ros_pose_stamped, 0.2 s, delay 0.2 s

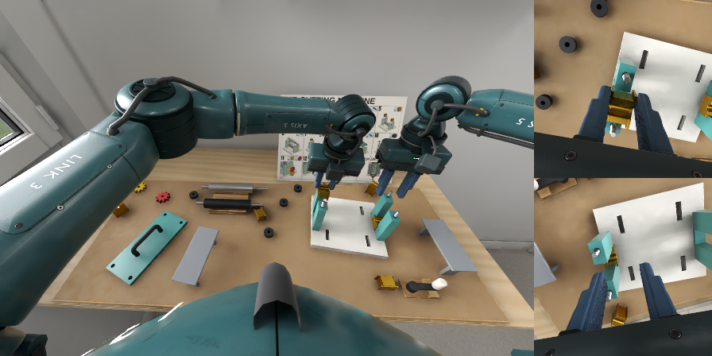R 426 -274 193, -8 0 -100, 13 99 -1, 35. L 472 -136 163, 18 -1 -98, -13 -99 -1, 26. Base. Camera 111 3 540, 71 2 -71, 3 -100 0
right_pose: {position: {x: 0.4258, y: -0.2736, z: 0.1932}, orientation: {x: -0.066, y: -0.997, z: 0.000, w: 0.042}}
right_gripper: {position: 0.0355}
left_pose: {position: {x: 0.4722, y: -0.1358, z: 0.1630}, orientation: {x: -0.994, y: 0.065, z: -0.088, w: 0.000}}
left_gripper: {position: 0.0265}
base: {forward: 0.0000, left: 0.0000, turn_left: 0.000}

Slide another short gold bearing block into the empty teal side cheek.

right_pose: {position: {x: 0.4257, y: -0.2735, z: 0.1933}, orientation: {x: -0.066, y: -0.997, z: 0.000, w: 0.042}}
left_pose: {position: {x: 0.4703, y: -0.1343, z: 0.1553}, orientation: {x: -0.994, y: 0.064, z: -0.093, w: -0.004}}
left_gripper: {position: 0.0002}
base: {forward: -0.0001, left: 0.0002, turn_left: 0.000}
